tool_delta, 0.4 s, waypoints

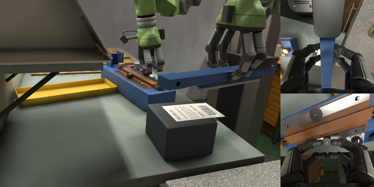R 48 215 783, 16 99 4, -24 0 97, 16, tips 18 -16 130, 18 16 131, -18 8 128, -18 -8 128. L 204 131 518, 0 100 0, 52 0 -86, 29, tips 18 22 146, 18 -23 146, -18 -23 146, -18 22 146. Base. Camera 292, 2 35 94, 100 -5 0

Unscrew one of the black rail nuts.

R509515500481500393485t500502499i500496499m500501501r500499501 L499500499500500500485t500468484i500547470m500546471r500455472 B500500500
